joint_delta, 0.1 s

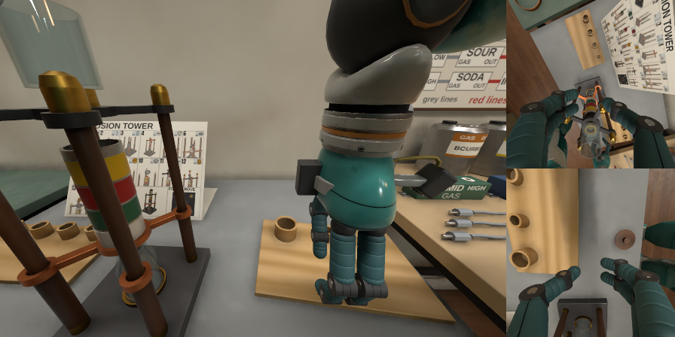R joints 92 48 -89 121 -96 75 94, 344 -84 891, 2 -1 -100, -100 2 -2, 28, tips 0 -23 145, 12 22 146, -12 22 146. L joints 118 80 -85 85 -67 106 7, 451 348 1203, 0 1 -100, 91 -41 -1, 34, tips 0 26 146, 12 -25 147, -12 -25 146. Torso joints 484. Base. Head 1 23. Camera 201 2 1076, 92 2 -39, 2 -100 0

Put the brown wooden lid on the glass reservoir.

R454525457509433461482501t500500500i500500500m500499500 L500500500500500500500499t500500500i500500500m500500500 B500500500
